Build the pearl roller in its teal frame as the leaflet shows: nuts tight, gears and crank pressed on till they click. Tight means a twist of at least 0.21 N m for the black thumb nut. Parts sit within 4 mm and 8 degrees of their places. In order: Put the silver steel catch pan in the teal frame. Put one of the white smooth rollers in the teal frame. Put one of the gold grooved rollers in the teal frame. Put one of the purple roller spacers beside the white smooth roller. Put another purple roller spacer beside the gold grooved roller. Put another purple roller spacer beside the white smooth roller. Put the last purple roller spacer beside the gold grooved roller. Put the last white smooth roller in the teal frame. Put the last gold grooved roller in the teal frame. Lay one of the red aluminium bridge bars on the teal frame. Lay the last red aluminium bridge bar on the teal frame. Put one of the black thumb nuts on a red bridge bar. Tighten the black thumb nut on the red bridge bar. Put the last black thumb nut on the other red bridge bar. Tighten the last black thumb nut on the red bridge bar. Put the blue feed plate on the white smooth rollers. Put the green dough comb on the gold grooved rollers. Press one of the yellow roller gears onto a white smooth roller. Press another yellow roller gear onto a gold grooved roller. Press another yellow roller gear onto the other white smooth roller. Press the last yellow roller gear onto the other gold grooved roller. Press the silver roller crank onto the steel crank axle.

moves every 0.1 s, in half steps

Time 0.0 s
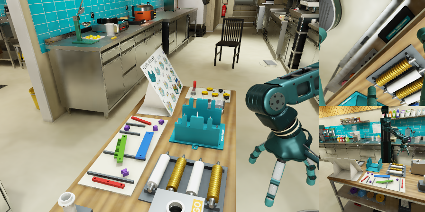C528 R572614359500600500400500510148t500416653i573542653m427542653e613536382

hold
R500496500
R500484500e500484500
R500468500e500470500
R500454500e500454500
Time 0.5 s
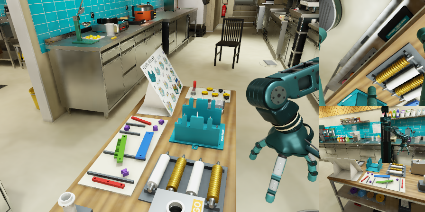C528 R572610359500600500400500510148t500416653i573542653m427542653e613532382

R502450499e500448500
R500446500e500448500
R501450502e500452500
R501452502e500454500
R500456500e500456500
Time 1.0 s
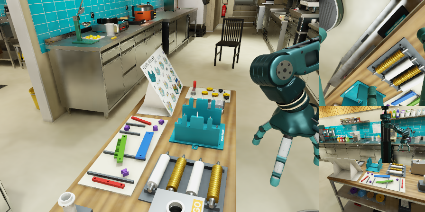C528 R572596359500600500400500510148t500416653i573542653m427542653e613519382

R502456499e500456500
R502454499e500454500
R500456500e500456500
R500466500e500466500
R501482502e502482501
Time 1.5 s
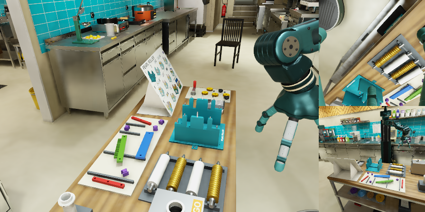C528 R572586359500600500400500510148t500416653i573542653m427542653e613508382

Re500496500
R500500500
hold
hold
hold
R499500502500502500500
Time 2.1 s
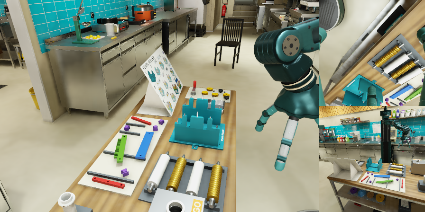C528 R572586359500600500400500510148t500416653i573542653m427542653e613507382

R492504510501506502500
R483514528503516503500
R473522545505528505500
R468532563507540504500e500550544
R465538582508550506500e496562553
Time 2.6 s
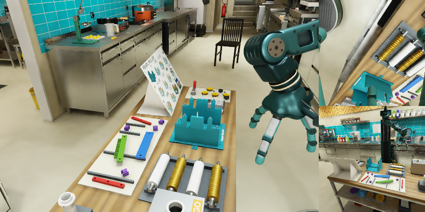C528 R567590368497600504404496528148t500416653i573542653m427542653e612513388

R465546599510560506500e506568565
R471548612510568506500e510576572
R483550619509574504500e519584578
R495548626507580502500
R512548625506582500500
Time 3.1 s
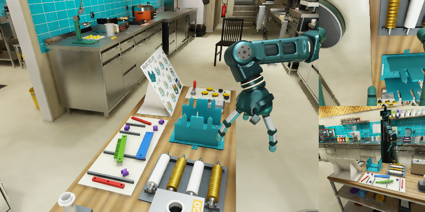C528 R561602397500599513439489579148t500416653i573542653m427542653e616533407

R527544619503582497500
R541540609501580496500
R548534597498576494500
R553528581496570495500
R554520566495562495500
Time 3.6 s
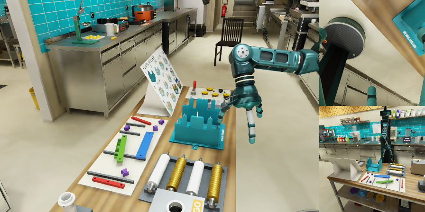C528 R572612424513599508505491599148t500416653i573542653m427542653e630553424

R550516553495554495500
R542510538495544495500
R534508526495532495500
R523504514497522497500
R510502508
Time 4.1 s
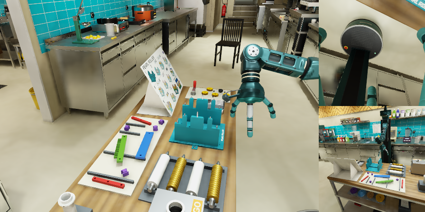C528 R582615433518598498540495592148t500416653i573542653m427542653e641562429

hold
R500500500500500500500
R500500500
hold
R505502511500506500500t500505500i496498500m504498500
R514504529502522499500t500510500i491495500m509495500
